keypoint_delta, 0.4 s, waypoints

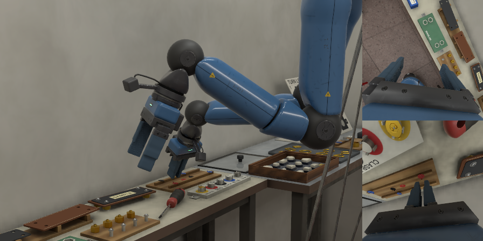R -24 453 1795, -31 88 37, -76 0 -65, 12. L -85 273 1218, -42 91 -4, -27 -8 96, 94. Base. Camera 504, 0 16 99, 100 1 0

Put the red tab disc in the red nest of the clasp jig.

R498503502501501499501501499 L500500500 B500500500
